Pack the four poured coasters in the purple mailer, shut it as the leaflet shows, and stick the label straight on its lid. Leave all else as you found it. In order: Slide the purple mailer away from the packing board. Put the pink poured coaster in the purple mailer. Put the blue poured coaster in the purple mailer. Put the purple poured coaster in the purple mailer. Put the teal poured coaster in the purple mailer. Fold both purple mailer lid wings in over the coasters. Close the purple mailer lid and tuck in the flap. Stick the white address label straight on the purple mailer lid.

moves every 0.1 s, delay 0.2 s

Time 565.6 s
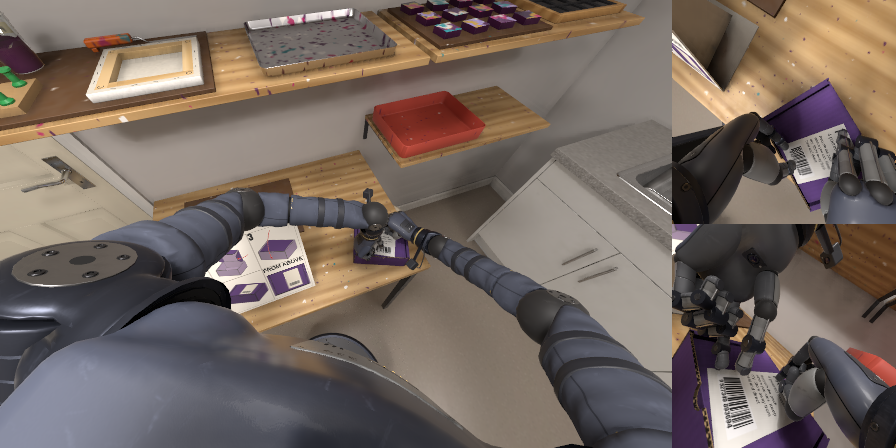C558 R539683359459582541443442558000t521544580i517550625m506543574r490540566l478539560e588608269 L533679338564577502577436503007t515469625i515437626m506456574r490460566l479461560e447606326 E522558

Ri499503500
hold
hold
R505501500 L498496500t500508500i500492500
R509501499 L495491499t500517500i500483500
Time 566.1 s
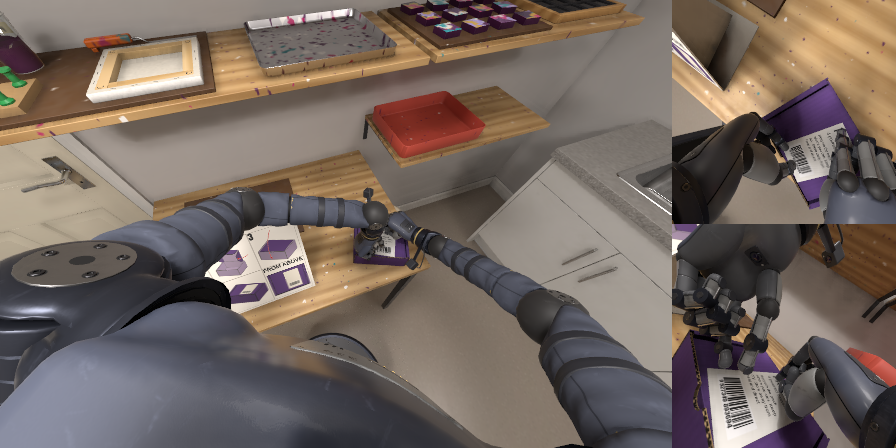C558 R539683359460582541443442558000t521544580i517550625m506543574r490540566l478539560e589608269 L533678338564577502577436503007t515469625i516438625m506456574r490460566l479461560e447606326 E522558

R517501497 L492484497t500523500i500476500
R522501496 L489477495t500524500i500476500
R523501492 L485471495501498498500
R518501488e515495493 L483468495501496497500
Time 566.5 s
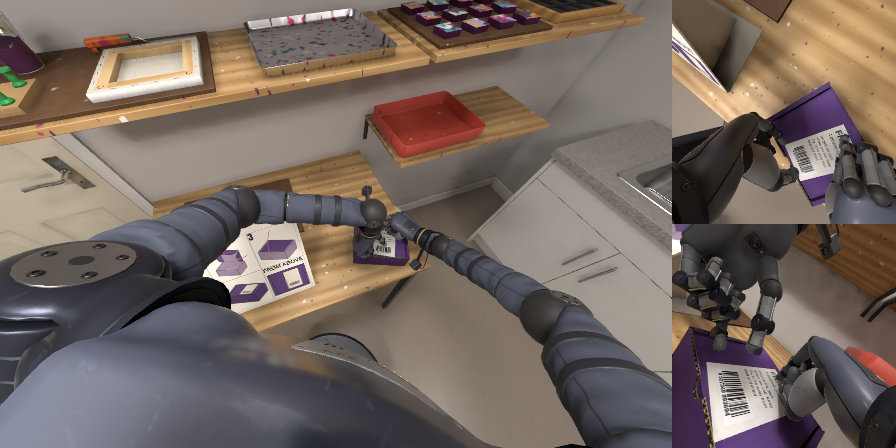C558 R544683358459582541443442558000t521544580i517551625m506543574r490540566l478539560e591607268 L530673337564577502577436503037t515488625i515417626m506456574r490460566l479461560e442603327 E522558

R509501482 L482465496500494496500t500503499
R501501476 L481463497500492495500
R497501473 L480463497501492494500
R496501473i499502500 L481463497501492494500
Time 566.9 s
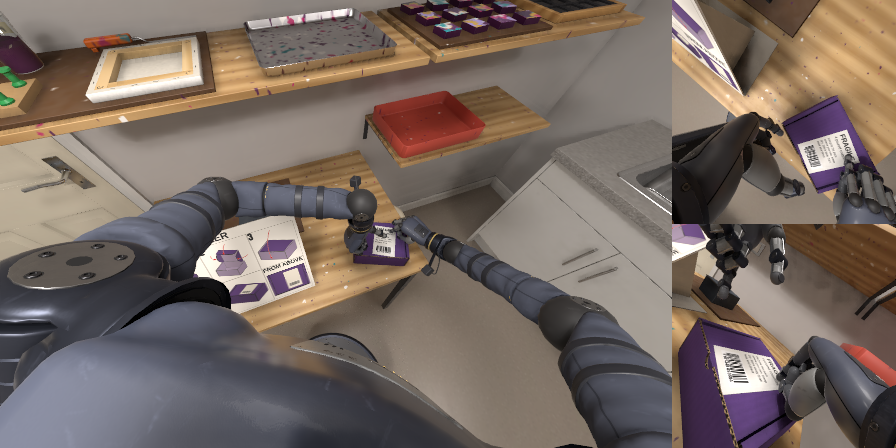C558 R549683351460582541443442558000t521544580i517551625m506543574r490540566l478539560e598606262 L521656335568573509572431509054t515500624i516406625m506456574r490460566l479461560e430599329 E522558

R496501473 L482465498501492494500
R495501474 L483468498501493495500
R490501480 L487476498500495496500
R486501488i499503500 L493485499500497497500
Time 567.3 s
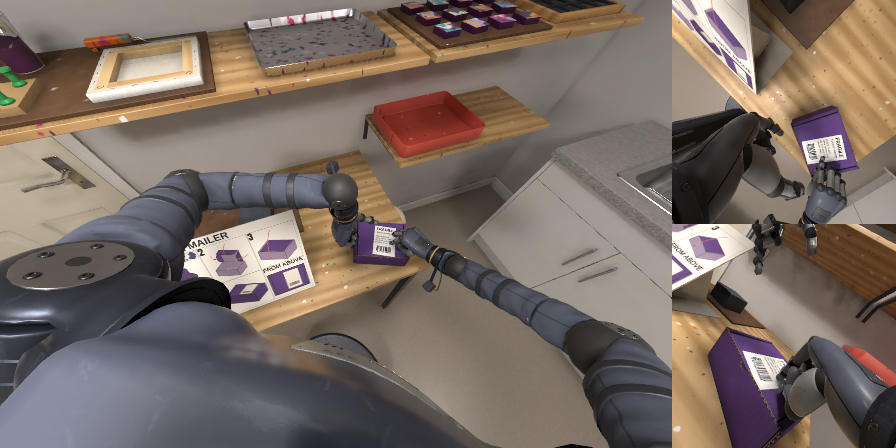C558 R547683341460582541443443559000t521544580i517550625m506543574r490540566l478539560e605607252 L514641334572567518565426516055t515501624i516406625m506456574r490460566l479461560e418593328 E522558

R485501500 L497494500
R488500511
R494500520i499504501
R501500525i499505501
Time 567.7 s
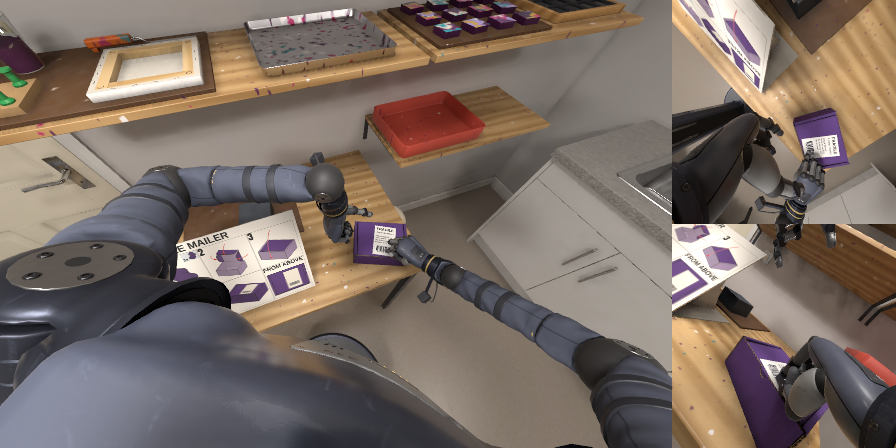C558 R541683338460582541443442558000t521544580i517549625m506543574r490540566l478539560e603609252 L511636334574564521562423518055t515501624i516406625m506456574r490460566l479461560e415592328 E522558

R504500527i499506501 L500500500
R505500527i499506501
R505500527
R503500526
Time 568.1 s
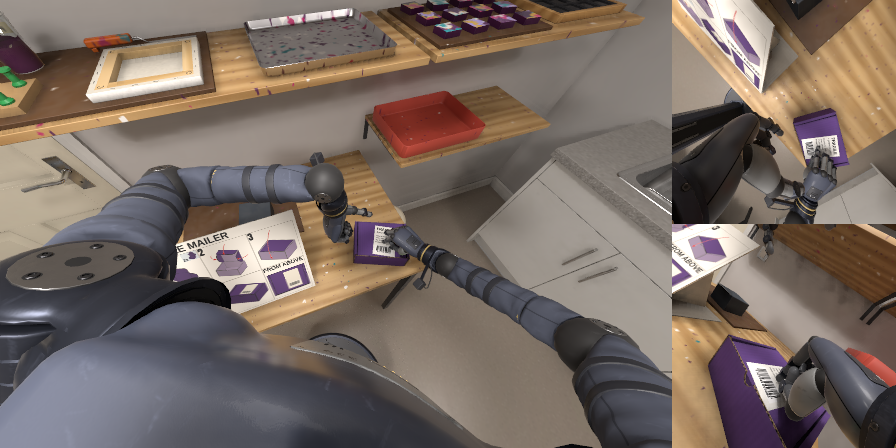C558 R542683349459582541443442558000t521544580i517550625m506543574r490540566l478539560e598607261 L511636334574564521562423518055t515501624i516406625m506456574r490460566l479461560e415592328 E522558

R496500521i499505501
R489500514
R486500503
R485501492
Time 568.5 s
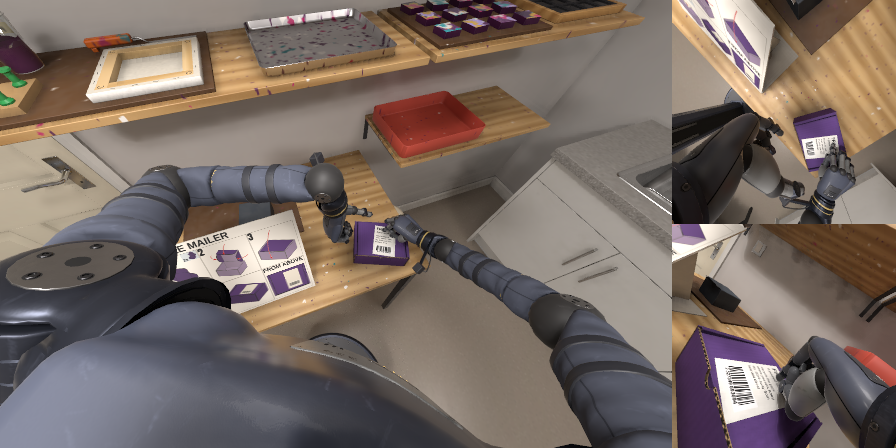C558 R541683358459582541443442558000t521544580i517550625m506543574r490540566l478539560e590607269 L511636334574564521562423518055t515501624i516406625m506456574r490460566l479461560e415592328 E522558

R489502482
R493501475
R496501473i499502500
R496501472
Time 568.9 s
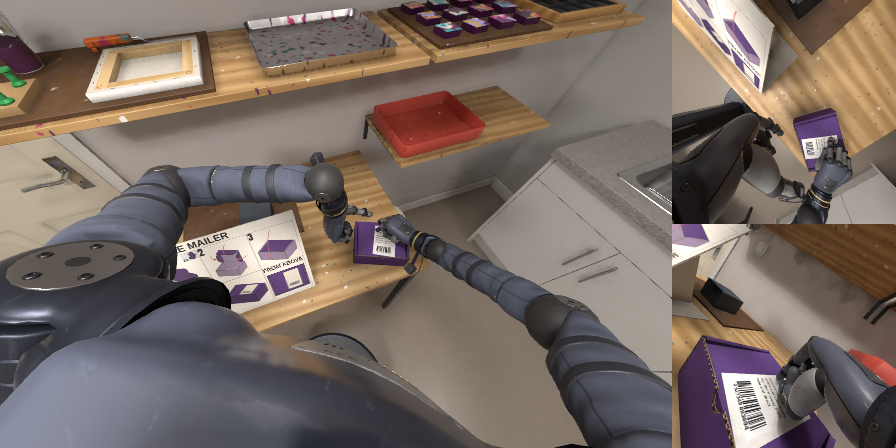C558 R536683353460582541443443558000t521544580i516552626m506543574r490540566l478539560e594609263 L511636334574564521562423518055t515501624i516406625m506456574r490460566l479461560e415592328 E522558

R496500473i500501500
R496499475
R498494480
R501487485i499503500
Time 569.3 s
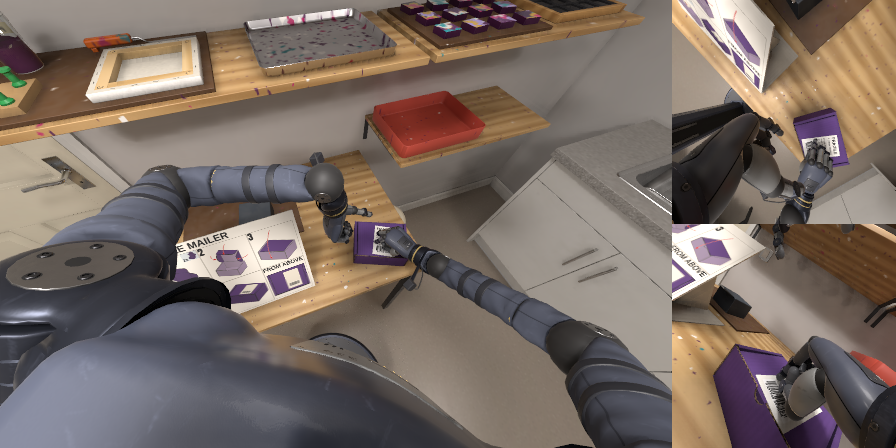C558 R534683340460582541443443559000t521544580i517550625m506543574r490540566l478539560e600611253 L511636334574564521562423518055t515501624i516406625m506456574r490460566l479461560e415592328 E522558

R506480490i500501500
R513476492501501501500i500501500
R525476490503502503500i500501500
R535478486504503504500
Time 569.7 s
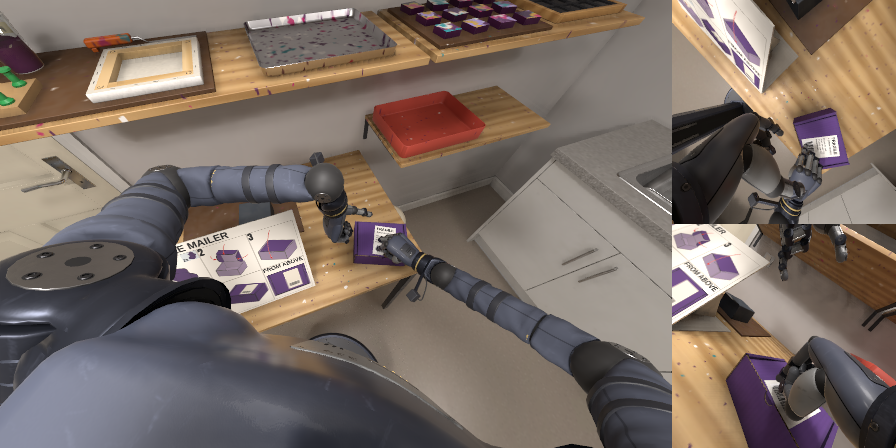C558 R537675335460582542443442559000t521544580i517547624m506543574r490540566l478539560e607608246 L511636334574564521562423518055t515501624i516406625m506456574r490460566l479461560e415592328 E522558

R541478485505504504500i500502501
R542478485505504505500i500502501
R541479484505504505500e518483473
R540479485505504505500
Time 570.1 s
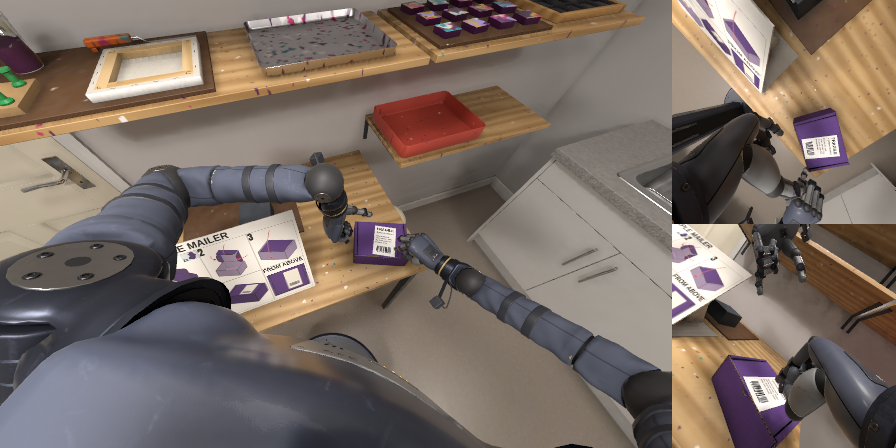C558 R551666330458577549449436558000t521544580i518547624m506543574r490540566l478539560e616602233 L511636334574564521562423518055t515501624i516406625m506456574r490460566l479461560e415592328 E522558

R539480486505504504500
R536481487505504504500
R528485490504503503500i500499500
R517491493502501502500
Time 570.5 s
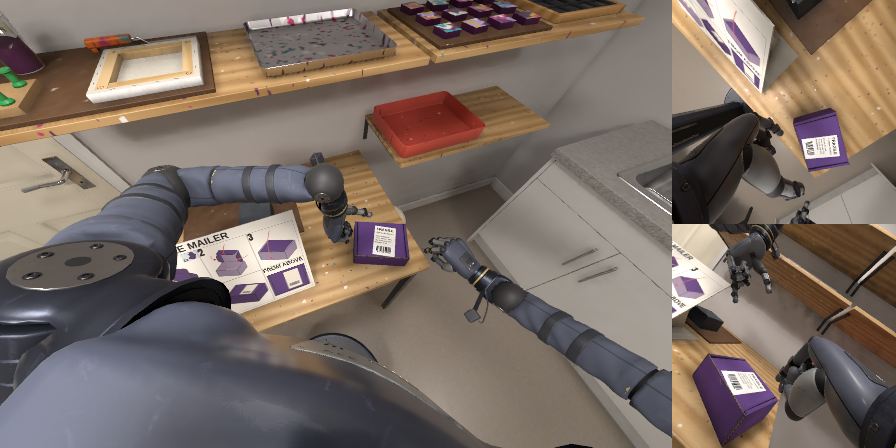C558 R571655323457569558458428555000t521544580i518548625m506543574r490540566l478539560e623595222 L511636334574564521562423518055t515501624i516406625m506456574r490460566l479461560e415592328 E522558

R507496497
R502500500
hold
hold
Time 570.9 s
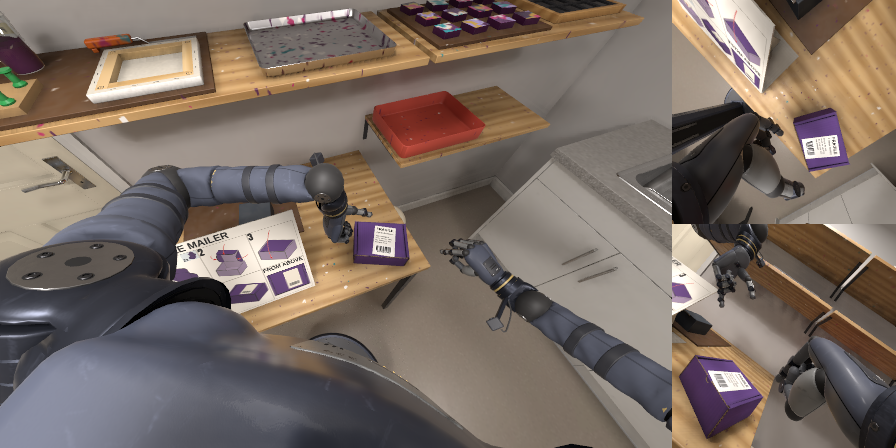C558 R575653321456567560460426554000t521544580i518547624m506543574r490540566l478539560e624593220 L511636334574564521562423518055t515501624i516406625m506456574r490460566l479461560e415592328 E522558

hold
hold
hold
hold
